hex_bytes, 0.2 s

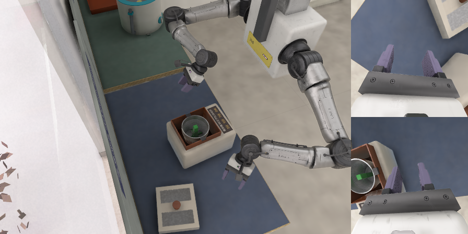R 20 954 855, -56 81 -18, -30 0 96, 38. L 215 1059 430, -29 87 -40, -82 -1 57, 64. Base. Camera 1206, -2 82 58, 100 2 0

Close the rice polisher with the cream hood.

7EB95E7F97D780283F99597196B927840851796521800800800
